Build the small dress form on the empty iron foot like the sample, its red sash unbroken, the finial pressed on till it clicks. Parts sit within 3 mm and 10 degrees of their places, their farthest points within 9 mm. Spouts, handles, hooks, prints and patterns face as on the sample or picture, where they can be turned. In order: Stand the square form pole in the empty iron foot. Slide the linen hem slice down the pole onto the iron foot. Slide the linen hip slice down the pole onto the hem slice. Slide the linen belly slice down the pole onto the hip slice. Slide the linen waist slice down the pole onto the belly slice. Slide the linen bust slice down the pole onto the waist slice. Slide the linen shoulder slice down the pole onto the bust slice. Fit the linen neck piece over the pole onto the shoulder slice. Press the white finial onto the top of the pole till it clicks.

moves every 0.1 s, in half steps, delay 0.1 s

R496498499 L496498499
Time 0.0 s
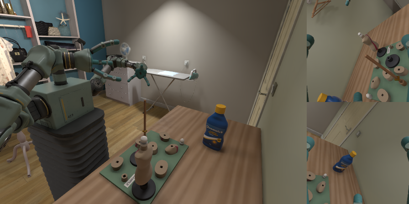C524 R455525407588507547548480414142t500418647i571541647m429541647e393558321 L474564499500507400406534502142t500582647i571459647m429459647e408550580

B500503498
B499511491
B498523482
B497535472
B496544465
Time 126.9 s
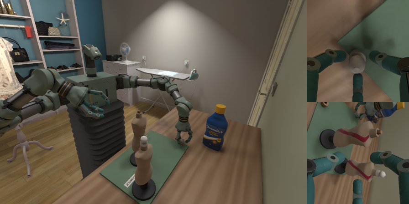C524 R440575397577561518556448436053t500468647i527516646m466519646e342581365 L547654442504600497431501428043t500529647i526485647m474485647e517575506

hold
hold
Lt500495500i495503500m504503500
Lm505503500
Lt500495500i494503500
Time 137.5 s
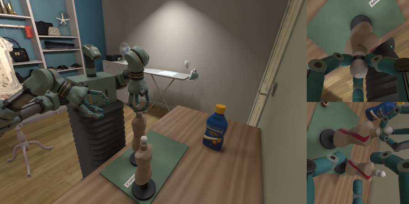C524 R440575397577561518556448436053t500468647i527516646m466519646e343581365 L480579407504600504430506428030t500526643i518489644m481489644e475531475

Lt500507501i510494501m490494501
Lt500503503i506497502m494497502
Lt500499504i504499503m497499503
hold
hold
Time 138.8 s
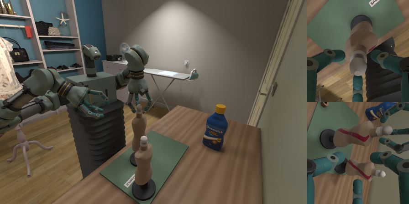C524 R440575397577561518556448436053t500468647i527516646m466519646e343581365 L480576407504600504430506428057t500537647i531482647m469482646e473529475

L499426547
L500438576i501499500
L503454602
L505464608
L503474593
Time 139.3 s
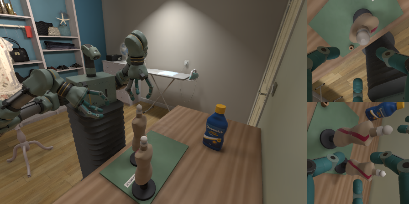C524 R440575397577561518556448436053t500468647i527516646m466519646e343581365 L480563419505600504430506428066t500541647i536480647m464480646e477519489

L500482567
L498490536
L497494515
hold
hold
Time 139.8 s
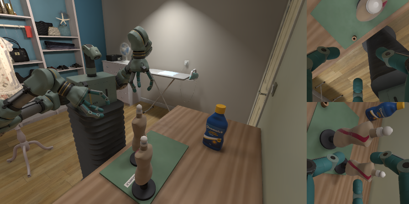C524 R440575397577561518556448436053t500468647i527516646m466519646e342581365 L481560430504600504430506428066t500541647i536479647m464479646e480516497

hold
hold
L500498507
hold
hold
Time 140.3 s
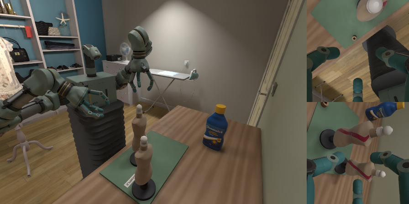C524 R440575397577561518556448436053t500468647i527516646m466519646e343581365 L481560430504600504430506428066t500541647i536479647m464479646e480516497

hold
hold
hold
hold
hold
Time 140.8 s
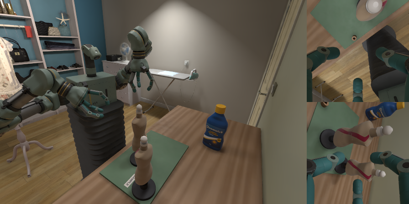C524 R440575397577561518556448436053t500468647i527516646m466519646e343581365 L481560430504600504430506428066t500541647i536479647m464479646e480516497

hold
hold
hold
hold
hold
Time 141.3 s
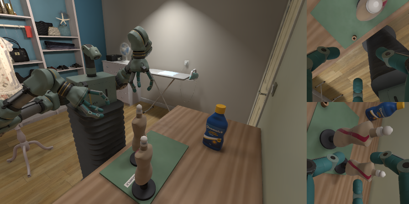C524 R440575397577561518556448436053t500468647i527516646m466519646e343581365 L481560430504600504430506428066t500541647i536479647m464479646e480516497

done
